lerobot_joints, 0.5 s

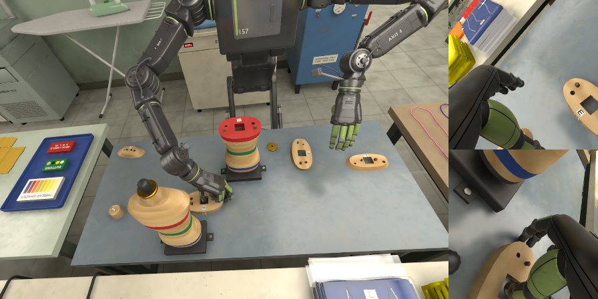R joints 63 37 -85 62 109 -48 -88, 564 -193 19, 25 -6 -97, -3 100 -7, 63, tips 15 8 124, 24 85 125, 7 86 125, -10 40 66, -21 39 59. L joints 100 64 -125 129 38 -49 72, 420 220 145, 0 1 -100, -97 26 0, 96, tips 15 10 124, 21 -101 126, 3 -104 125, -13 -105 122, -28 -103 103. Torso joints 445. Base. Camera 917 -83 738, -62 -8 -78, 1 99 -11
{"right_j1.pos": 63.0, "right_j2.pos": 36.6, "right_j3.pos": -84.9, "right_j4.pos": 62.1, "right_j5.pos": 108.8, "right_j6.pos": -48.2, "right_j7.pos": -87.6, "right_grip.pos": 66, "right_thumb_x.pos": 15.0, "right_thumb_y.pos": 7.9, "right_thumb_z.pos": 124.3, "right_index_x.pos": 23.7, "right_index_y.pos": 85.4, "right_index_z.pos": 125.2, "right_middle_x.pos": 6.5, "right_middle_y.pos": 86.1, "right_middle_z.pos": 125.0, "right_ring_x.pos": -9.6, "right_ring_y.pos": 39.8, "right_ring_z.pos": 66.0, "right_little_x.pos": -21.5, "right_little_y.pos": 39.1, "right_little_z.pos": 59.5, "left_j1.pos": 100.0, "left_j2.pos": 64.0, "left_j3.pos": -125.0, "left_j4.pos": 128.7, "left_j5.pos": 37.7, "left_j6.pos": -49.2, "left_j7.pos": 72.3, "left_grip.pos": 100, "left_thumb_x.pos": 14.6, "left_thumb_y.pos": 10.1, "left_thumb_z.pos": 123.5, "left_index_x.pos": 20.8, "left_index_y.pos": -100.8, "left_index_z.pos": 125.8, "left_middle_x.pos": 3.5, "left_middle_y.pos": -104.3, "left_middle_z.pos": 124.9, "left_ring_x.pos": -12.9, "left_ring_y.pos": -104.7, "left_ring_z.pos": 121.6, "left_little_x.pos": -27.7, "left_little_y.pos": -103.0, "left_little_z.pos": 103.0, "t1.pos": 445.1, "forward.pos": 0.0, "left.pos": 0.0, "turn_left.pos": 0.0}

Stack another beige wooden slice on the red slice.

{"right_j1.pos": 62.9, "right_j2.pos": 36.4, "right_j3.pos": -85.1, "right_j4.pos": 61.8, "right_j5.pos": 108.6, "right_j6.pos": -48.1, "right_j7.pos": -87.6, "right_grip.pos": 45, "right_thumb_x.pos": 15.0, "right_thumb_y.pos": 19.9, "right_thumb_z.pos": 124.3, "right_index_x.pos": 23.4, "right_index_y.pos": 73.3, "right_index_z.pos": 125.1, "right_middle_x.pos": 6.5, "right_middle_y.pos": 74.1, "right_middle_z.pos": 125.0, "right_ring_x.pos": -9.6, "right_ring_y.pos": 39.9, "right_ring_z.pos": 65.9, "right_little_x.pos": -21.3, "right_little_y.pos": 39.1, "right_little_z.pos": 59.1, "left_j1.pos": 100.0, "left_j2.pos": 63.9, "left_j3.pos": -124.9, "left_j4.pos": 128.6, "left_j5.pos": 37.8, "left_j6.pos": -49.1, "left_j7.pos": 72.2, "left_grip.pos": 100, "left_thumb_x.pos": 14.6, "left_thumb_y.pos": 9.8, "left_thumb_z.pos": 123.5, "left_index_x.pos": 21.1, "left_index_y.pos": -102.8, "left_index_z.pos": 124.9, "left_middle_x.pos": 3.5, "left_middle_y.pos": -104.7, "left_middle_z.pos": 124.8, "left_ring_x.pos": -12.8, "left_ring_y.pos": -104.9, "left_ring_z.pos": 121.6, "left_little_x.pos": -27.7, "left_little_y.pos": -103.1, "left_little_z.pos": 103.0, "t1.pos": 444.9, "forward.pos": 0.0, "left.pos": -0.1, "turn_left.pos": 0.0}
